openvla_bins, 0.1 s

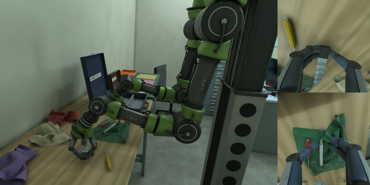R -133 150 1069, 1 96 29, 94 9 -33, 30, tips 0 -24 145, 12 23 147, -12 23 147. L -234 264 743, -5 94 34, -97 4 -26, 22, tips 0 21 145, 12 -17 147, -12 -19 146. Base. Camera 1356, 5 -95 -31

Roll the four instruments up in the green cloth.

119 128 127 130 133 131 61 128 128 128 128 128 128 128 128 128 128 133 125 128 125 126 15 128 128 128 128 128 128 128 128 128 128 128 128
